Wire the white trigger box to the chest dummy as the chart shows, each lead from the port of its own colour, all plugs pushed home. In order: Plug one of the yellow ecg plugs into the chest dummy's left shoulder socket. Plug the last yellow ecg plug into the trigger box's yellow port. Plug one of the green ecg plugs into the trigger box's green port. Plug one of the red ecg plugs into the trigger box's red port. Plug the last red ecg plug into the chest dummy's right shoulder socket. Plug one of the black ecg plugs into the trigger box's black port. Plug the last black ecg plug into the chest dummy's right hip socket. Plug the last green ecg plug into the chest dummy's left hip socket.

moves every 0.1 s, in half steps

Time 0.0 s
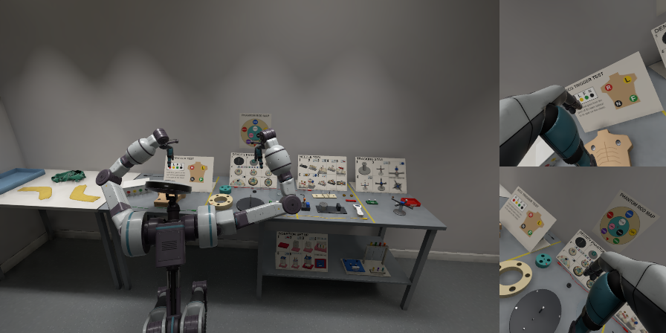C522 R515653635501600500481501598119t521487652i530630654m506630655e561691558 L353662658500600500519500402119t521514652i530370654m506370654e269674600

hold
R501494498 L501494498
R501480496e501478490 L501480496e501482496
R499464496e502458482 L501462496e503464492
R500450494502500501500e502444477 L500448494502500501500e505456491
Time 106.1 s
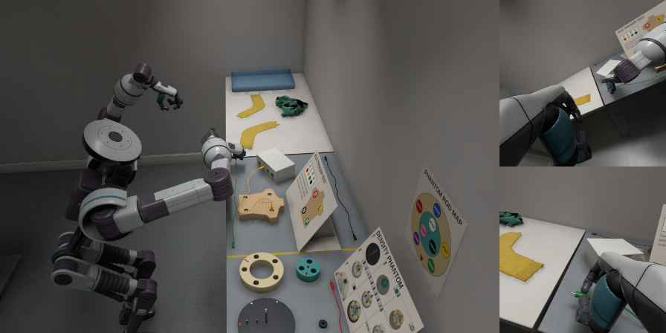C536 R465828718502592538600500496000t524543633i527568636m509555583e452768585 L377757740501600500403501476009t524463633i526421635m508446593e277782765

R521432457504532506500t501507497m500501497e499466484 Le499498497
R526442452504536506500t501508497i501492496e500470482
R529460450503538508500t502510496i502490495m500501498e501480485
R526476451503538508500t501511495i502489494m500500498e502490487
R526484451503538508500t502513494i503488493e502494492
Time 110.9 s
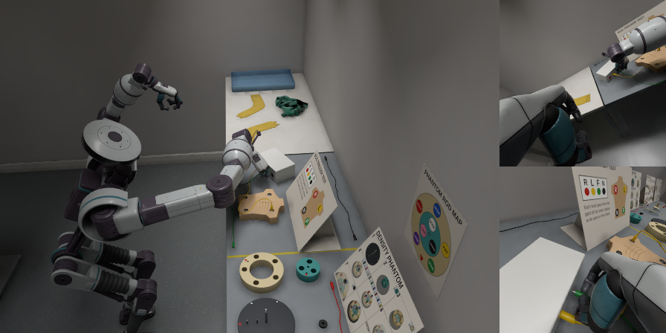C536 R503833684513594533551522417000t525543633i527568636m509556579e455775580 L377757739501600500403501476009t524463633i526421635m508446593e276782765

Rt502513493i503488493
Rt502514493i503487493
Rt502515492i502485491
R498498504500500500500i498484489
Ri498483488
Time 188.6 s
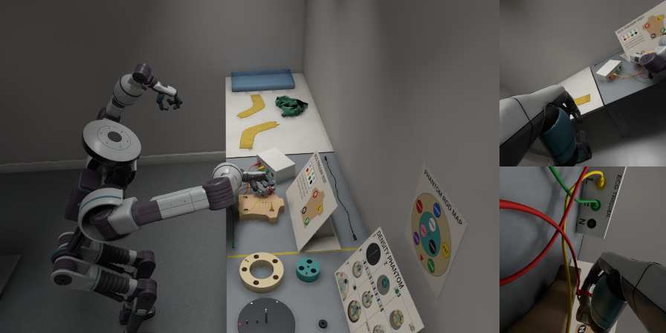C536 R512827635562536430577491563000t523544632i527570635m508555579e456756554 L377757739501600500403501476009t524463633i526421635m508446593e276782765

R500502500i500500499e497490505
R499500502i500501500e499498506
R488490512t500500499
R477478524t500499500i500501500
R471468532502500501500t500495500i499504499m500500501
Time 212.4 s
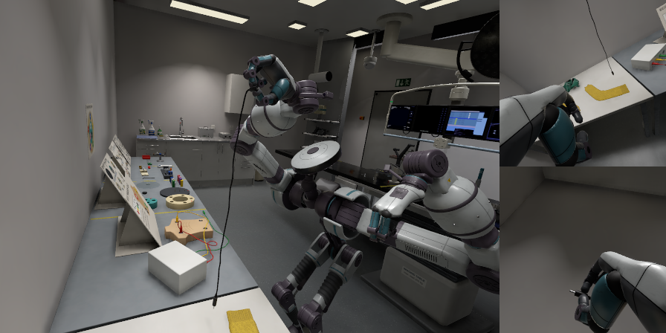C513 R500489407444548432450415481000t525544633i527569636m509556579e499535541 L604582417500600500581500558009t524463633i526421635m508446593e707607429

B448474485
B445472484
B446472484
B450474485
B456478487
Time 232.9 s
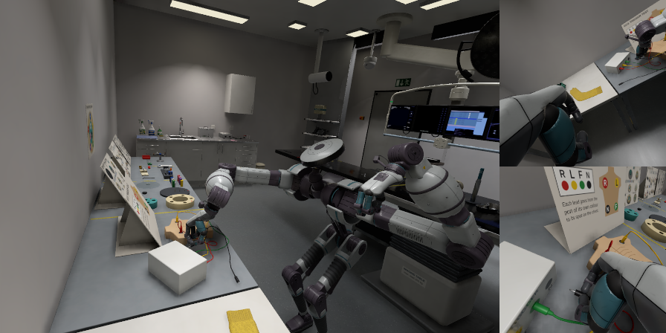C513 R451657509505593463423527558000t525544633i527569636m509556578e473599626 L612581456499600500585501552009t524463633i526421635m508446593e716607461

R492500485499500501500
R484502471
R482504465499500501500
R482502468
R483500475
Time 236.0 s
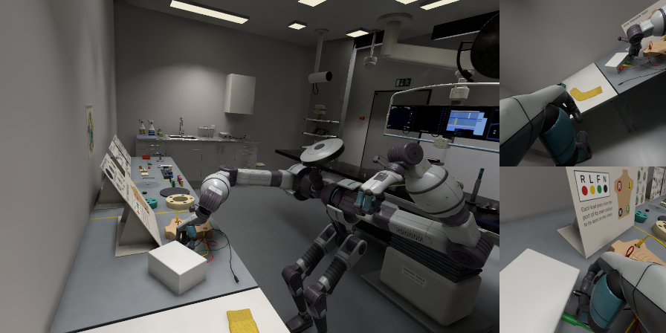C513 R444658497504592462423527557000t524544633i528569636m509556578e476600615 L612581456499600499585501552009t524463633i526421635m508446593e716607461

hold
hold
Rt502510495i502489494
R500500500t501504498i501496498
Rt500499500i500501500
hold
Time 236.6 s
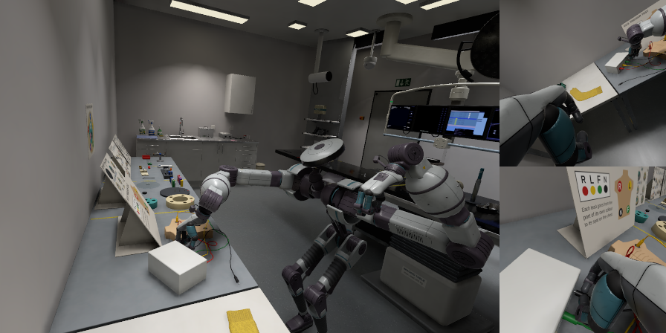C513 R444658497504592462423527557000t524543633i527570636m509556578e476600615 L612581456499600500585501552009t524463633i526421635m508446593e716607461

Rt500499500i500501500
R500502500500502497500t500499500i500501500
R501506501497508494500t500496500i499503500
R503510500495514491500t500492500i499509499m500499504
R503510500493514490500m500498508
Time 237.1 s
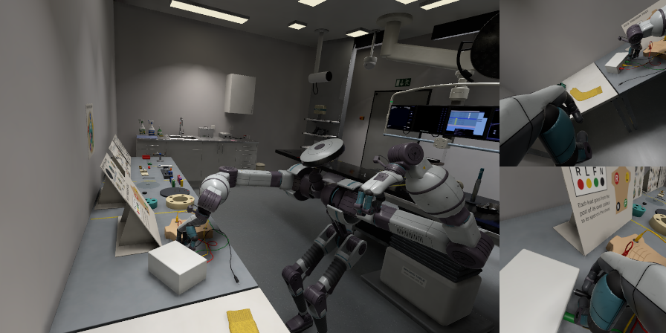C513 R444659496506591459428532562008t524537633i526576635m509555581e476601614 L612581456499600500585501552009t524463633i526421635m508446593e716607461

R501508499495512491500t500497500i499505500m500499510
R500504500497508494500t500501500m500500509
R501502499m500500506
Rm500500504
hold
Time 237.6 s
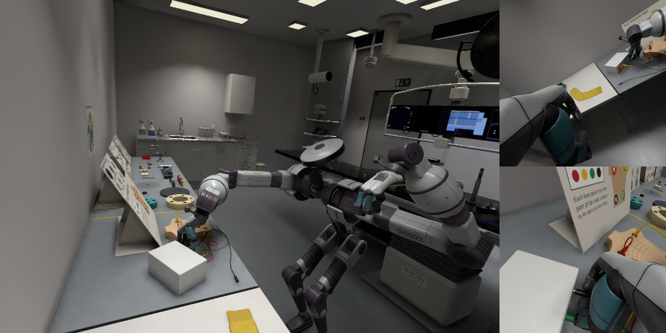C513 R444660496507590457432536564009t524537633i526579635m509554592e476603614 L612581456499600500585501552009t524463633i526421635m508446593e716607461

hold
Rt500503500i501496500
Rt500504500i501495500
Rt500504500i501495500
Rt500503500i500495500
Rt500503500i500495500
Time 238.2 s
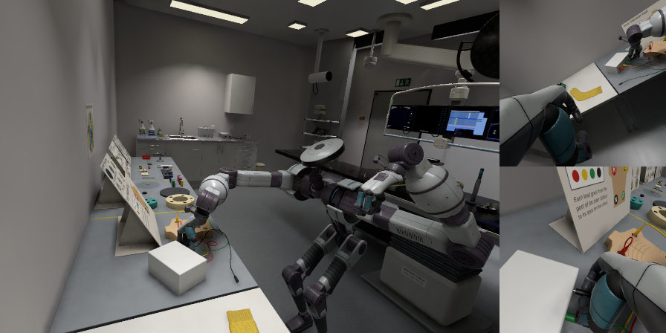C513 R444660496507590457432536564002t524541633i527573636m509554593e476603614 L612581456499600500585501552009t524463633i526421635m508446593e716607461

Rt500498500i501495500
Rt500499500i500499500
Rt501505498i501495497m500500498
Rt502512495i502491494m500499496
Rt502515493i503488492
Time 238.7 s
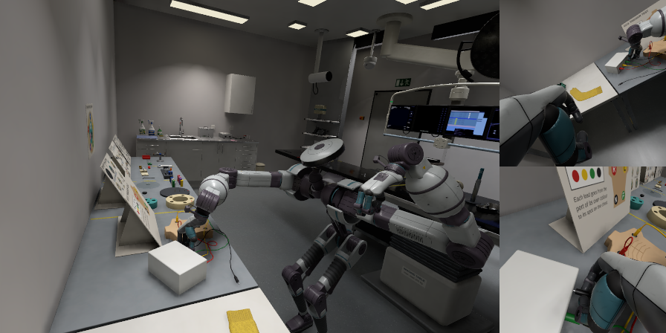C513 R444660496507590457432536564000t525543632i528569635m509554591e476603614 L612581456499600500585501552009t524463633i526421635m508446593e716607461

Ri502488493m500500496
Rt501514494i501487493m500500496
Rm500500496
Rm500500496
Rm500500496
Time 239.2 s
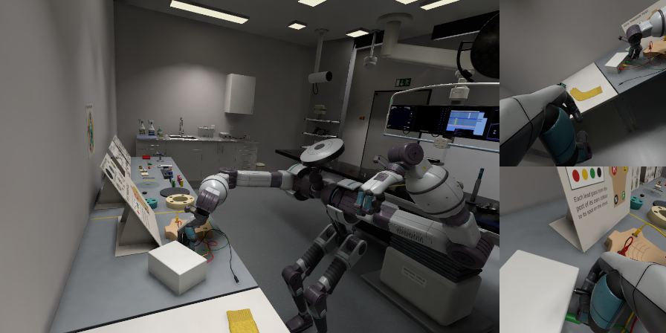C513 R444660496507590457432536564000t524544632i527569634m509554584e476603614 L612581456499600500585501552009t524463633i526421635m508446593e716607461

hold
Rm500501497
hold
hold
R500498500m500501498
R499498499
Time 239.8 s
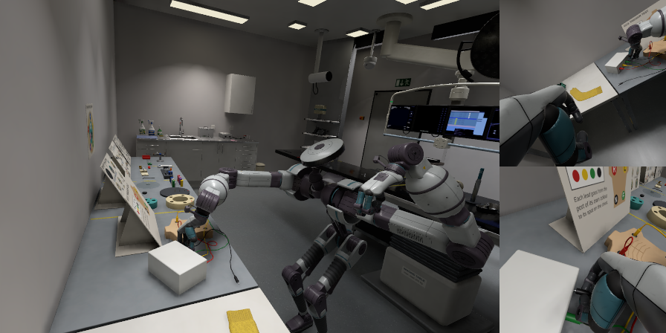C513 R444660496507590457432536564000t524544632i527569634m509555579e476603614 L612581456499600500585501552009t524463633i526421635m508446593e716607461

R497500494
R496500493
R495500491
R493500490
R494500487
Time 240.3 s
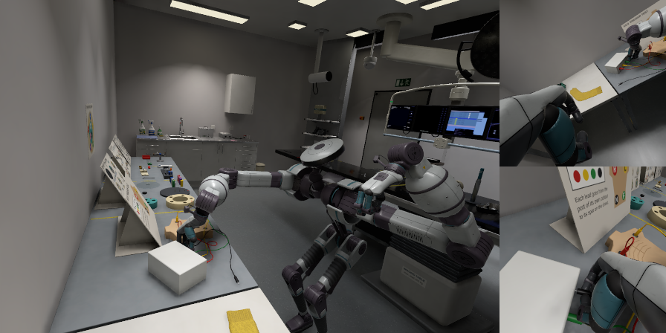C513 R444660495507590457432536564000t522545632i527569635m509556578e477603613 L612581456499600499585501552009t524463633i526421635m508446593e716607461

R495500488
hold
hold
hold
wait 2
R500502492501502499500
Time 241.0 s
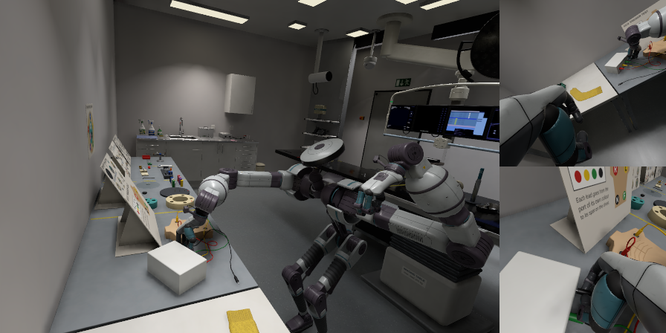C513 R443660495507590457433536564000t522545631i527570635m509556578e477604612 L612581456499600499585501552009t524463633i526421635m508446593e716607461

R502502493503506497500
R502502493t505512495
hold
R498502491
R496502490
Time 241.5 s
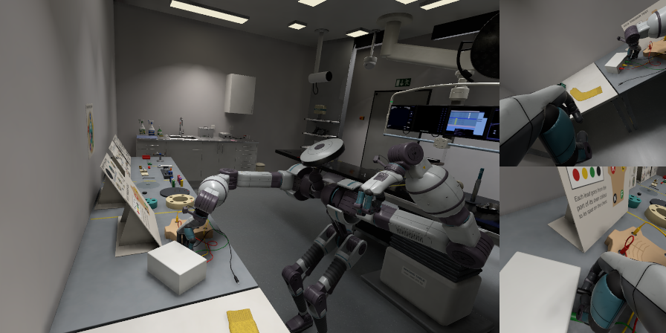C513 R444660494506590457435536567000t523545631i527570635m509556578e477604611 L612581456499600499585501552009t524463633i526421635m508446593e716607461

R495502488
R495502488
R496502490
hold
hold
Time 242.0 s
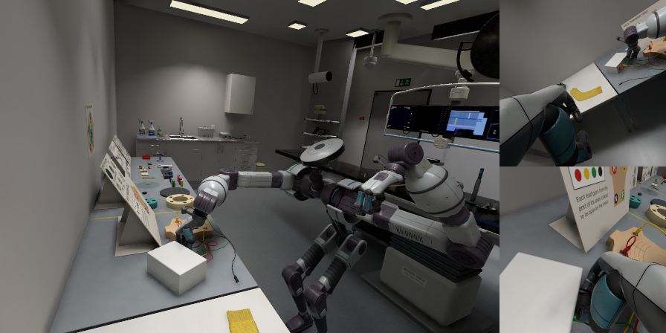C513 R443660494506590457435536567000t523545631i527570635m509556578e478604610 L612581456499600499585501552009t524463633i526421635m508446593e716607461

hold
hold
R497500497500500497500t502506498i501493497e501494501
R499500501497498494500t500499500i500499500e497496506
R499500501495498491500i500501500e496502514
R497498503495500491500
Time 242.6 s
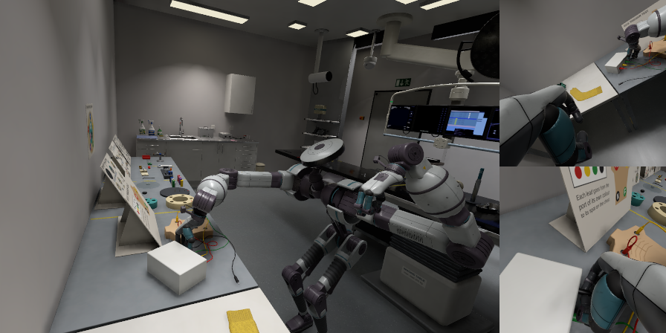C513 R443660494510589455436540566000t522543632i527571635m509556578e477604611 L612581456499600500585501552009t524463633i526421635m508446593e716607461

R497482511t500500499
R499468517t500499499i500500499
R512458513505498506500t501495501i500505499m500500501
R528464501509498513500t501494501i499508499m500499507
R550472484513498520500t501496501i499507500m500498509
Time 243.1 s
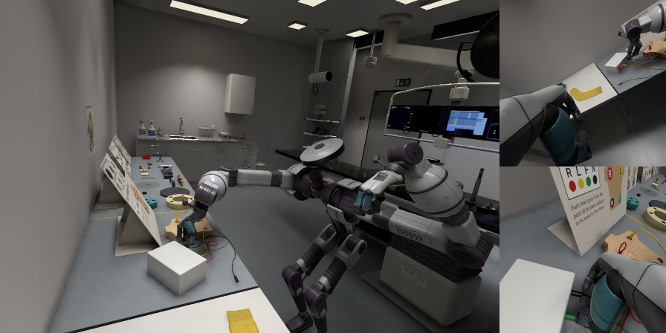C513 R445652497507590457435537566006t523539632i527576634m509555581e477600613 L612581456500600499585501552009t524463633i526421635m508446593e716607461

R568482471518496526500t501499501i499503501m500499509e520466450
R574490466521496529500m500500507e527460438
R570492467520498528500t500500501m500501505
R552500472514498522500
R537518478511498515500
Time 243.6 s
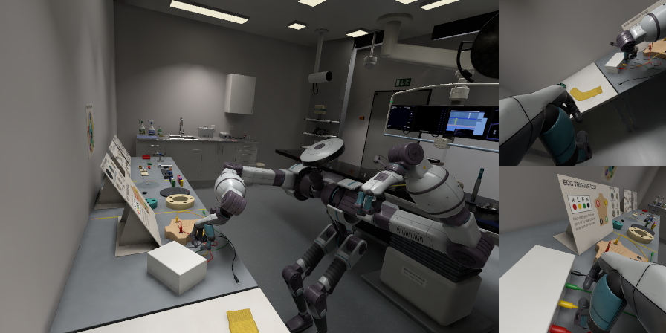C513 R461650489486595471427510568009t524538633i526579635m509554592e483592599 L613581456499600500585501552009t524463633i526421635m508446593e716607461

R515528484507500507500m500500501
R499532487
R496522493
hold
hold
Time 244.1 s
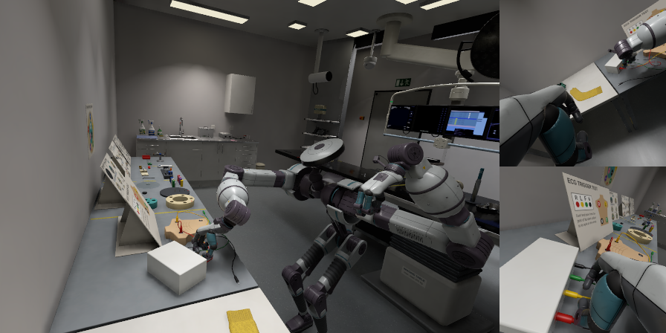C513 R463655487483595474427505568009t524538633i526579635m509554593e485595594 L612581456500600500585501552009t524463633i526421635m508446593e716607461

R501498501
hold
hold
hold
R497506497t500503500i500496500
R496512496t501505500i501495500
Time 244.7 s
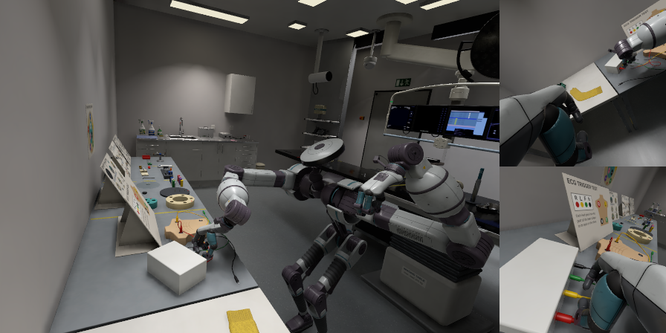C513 R463656487483595474427505568008t524538633i526578635m509554593e485595594 L612581456499600500585501552009t524463633i526421635m508446593e716607461

R496512496i501495500
R496508498t500503500i501495500
R499504499t500502500i501495500
Rt499503500i500495500
Rt500504500i500495500
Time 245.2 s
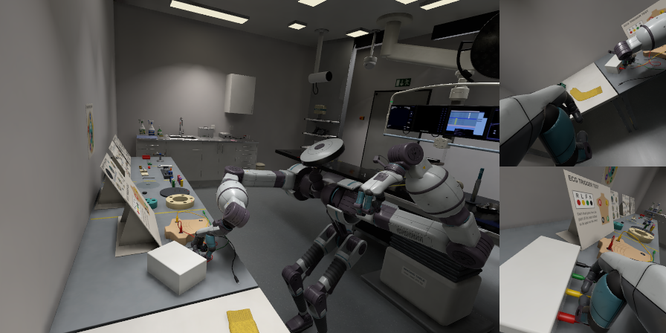C513 R462658486483595474427505568000t524544634i527570636m509554593e485596593 L612581456499600500585501552009t524463633i526421635m508446593e716607461

Rt500504500i500495500
Rt500504500i501495500
Rt500499500i500498500
R499500499t501505497i501495497m500500499
R497500497t502510494i502491494m500499496e501494499
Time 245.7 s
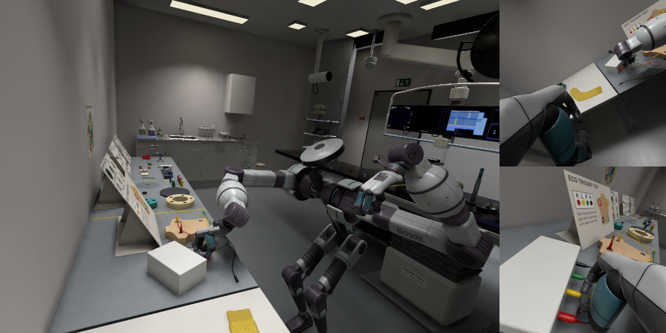C513 R462658486483595474427505568000t524546634i528566636m509554593e485596593 L612581456499600500585501552009t524463633i526421635m508446593e716607461

R495500494t502512493i502490493e503492497
R495500491t502513492i502489492m500500496
R495500488t503514492i503487491m500500496
R494502487t503516492i503485491m500500496
Rm500500496
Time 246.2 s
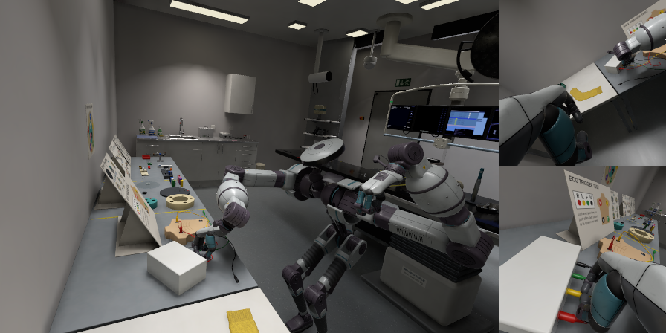C513 R462657485483595474427505568000t524547633i528566636m509554586e486596592 L612581456499600499585501552009t524463633i526421635m508446593e716607461

Rm500500496
hold
Ri503484490m500500496
R493502493
hold
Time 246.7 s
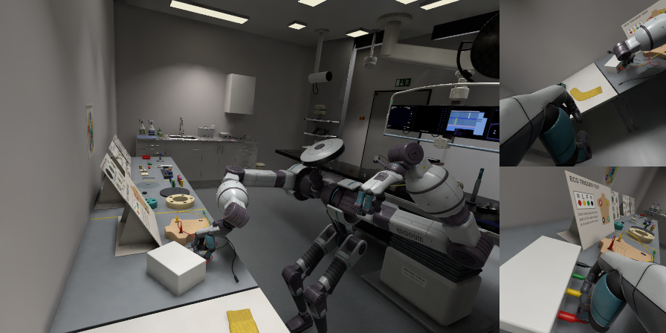C513 R462657485483595474427505568000t524547634i527567636m509554580e486595592 L612581456499600499585501552009t524463633i526421635m508446593e716607461

Rm500502499
hold
R495502494
R497502497t502510494i502491493m500500503
R499500499t501499497i500503497m500500507
R500500500t501491501i499512499m500499512
R500494503t500489502i498513500m500499510
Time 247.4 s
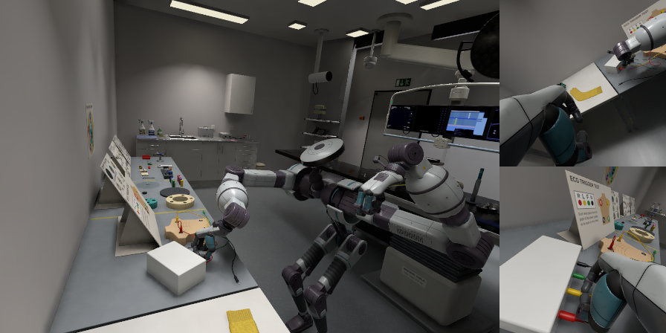C513 R462657485483595474427505568000t524545632i527571634m509555586e486595592 L612581455500600500585501552009t524463633i526421635m508446593e716607461

R504478507t500491501
R508462509500496500500m500500503
R518458508499488501500t500499499i500500501
R528462504497478503500i500499500e490472528
R540472496494466503500e485474543
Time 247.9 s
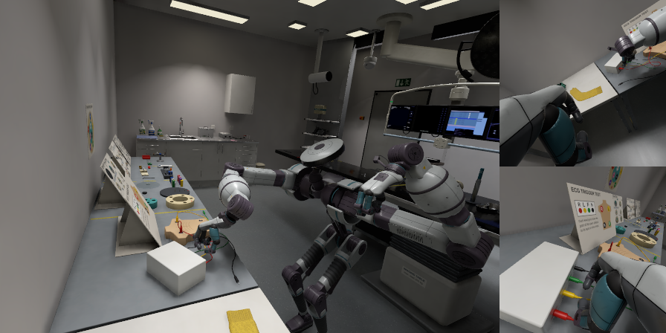C513 R466649486484594471421505561010t524537633i526580636m509554593e484591597 L612581456499600500585501552009t524463633i526421635m508446593e716607461

R547478490491454502500e482484546
R550486490490448504500e479492554
R552490488488446505500e479496557
R553500487487446504500
R552510486489446502500
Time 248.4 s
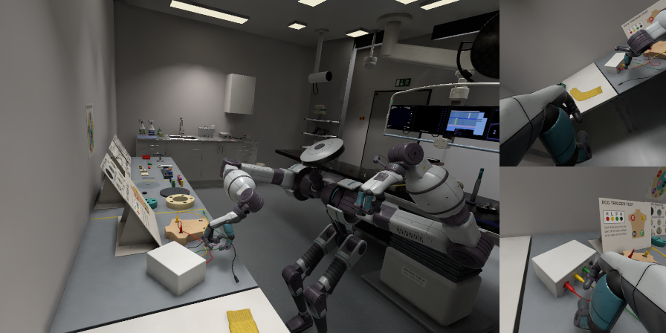C513 R480645483497591458402505519010t524537633i526579635m509554593e479588610 L612581456499600500585501552009t524463633i526421635m508446593e716607461

R549522485490444504500e480526550
R549530485487446504500e482530549
R547536487489450502500e484538542
R540536488490456501500e487540533
R529532490493466501500e490530528
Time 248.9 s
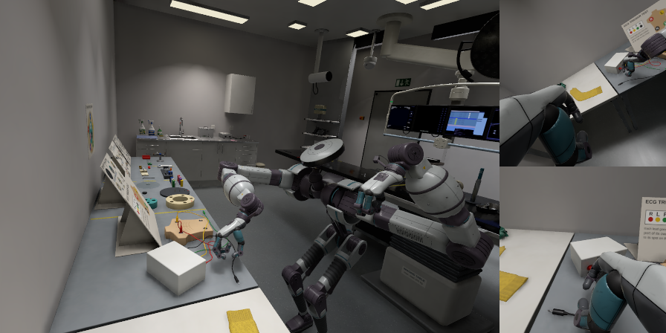C513 R494652479515587453404501472010t524537633i526579635m509554593e475596620 L612581456499600500585501552009t524463633i526421635m508446593e716607461

R520524493493476501500e493524519
R513514496494486500500e497516511
hold
R500500500
hold
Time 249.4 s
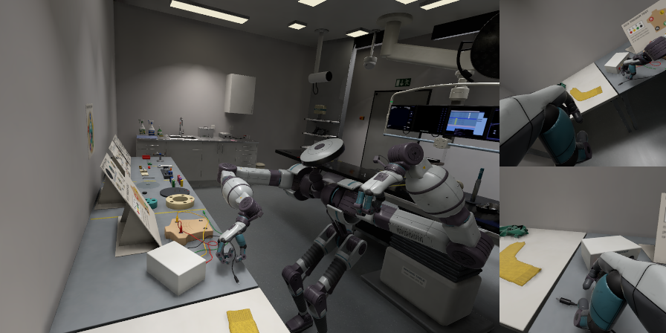C513 R497656478520586452408499461010t524537633i526579635m509554593e474599623 L612581456499600500585501552009t524463633i526421635m508446593e716607461

hold
hold
hold
R508512482500502500500
R513526464
R518536457501502499500
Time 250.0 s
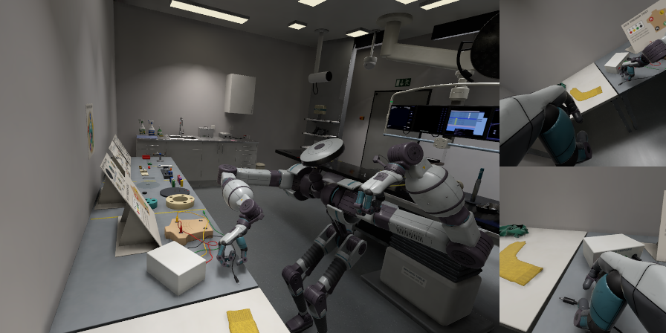C513 R498658474519586452408500462010t524537633i526579635m509554593e475602619 L612581456500600499585501552009t524463633i526421635m508446593e716607461

R516536461501504499500e512516454
R511530474
R506524486
R502524493
R502524496
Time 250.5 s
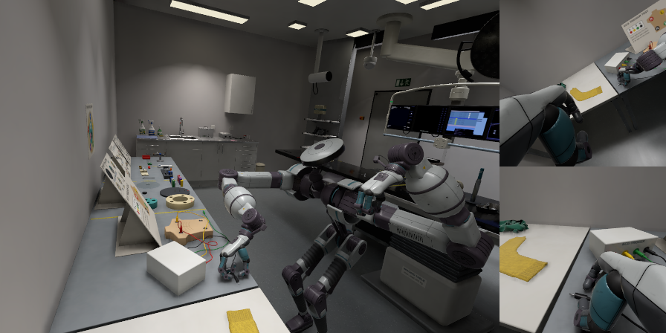C513 R501666468519586453407500463010t524537633i526579635m509554593e477606611 L612581456499600499585501552009t524463633i526421635m508446593e716607461

R502516496
Rt500500501
Rt500499501
Rt500501500i500498499m500500498
Rt500503500i501496499m500499496
Rt500504499i501495498
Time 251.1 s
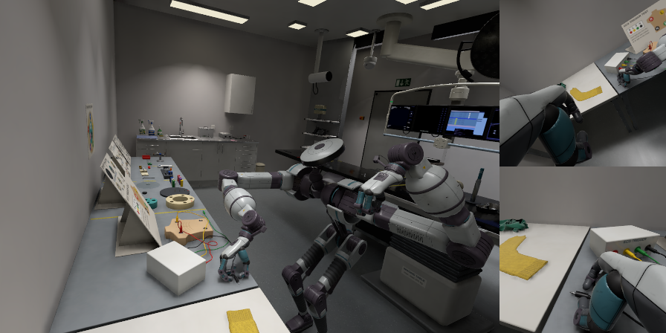C513 R501667467519586452407501463007t525538632i526577634m509554591e477607611 L612581456499600499585501552009t524463633i526421635m508446593e716607461

Rt500504500m500500496
Ri500497499m500500496
Rt499503500i500498500m500500496
Ri500498500m500500496
Rt499503500i500498500m500500496
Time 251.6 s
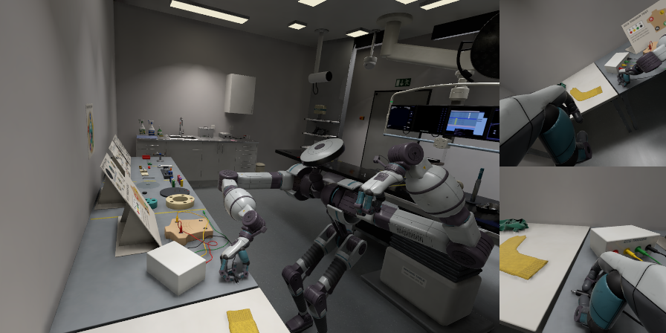C513 R501668467519586452407501463000t525542631i527573633m509554585e477607610 L612581456499600500585501552009t524463633i526421635m508446593e716607461

Rt499503500i500498500m500500496
Ri500498500m500500496
Rt499503500i500497500m500501497
Rt499503500
R499500501t499504500m500502499
